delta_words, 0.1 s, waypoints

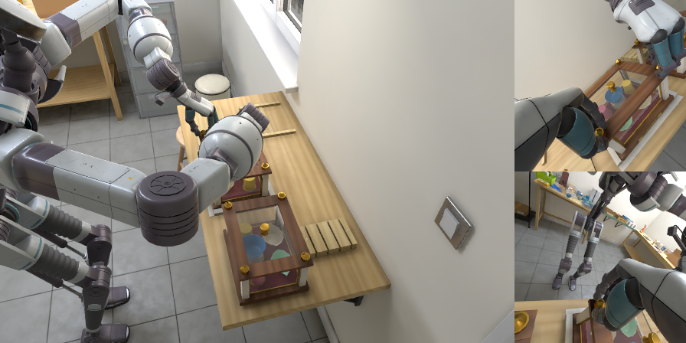R -127 902 918, 1 100 -1, -96 1 29, 15, tips 22 41 153, 34 75 154, 9 77 154. L -193 902 1139, -1 100 2, -100 -1 3, 15, tips 22 -40 153, 33 -75 154, 9 -77 155. Base. Camera 1067, 1 70 72, 100 -1 0

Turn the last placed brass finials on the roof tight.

R right 1 away 1 tipaway 1 cw 25 close 13t501512496i499493498m500494498 L away 2 tipnear 1 cw 27 close 15t500487496i499506498m500507497 B500500500
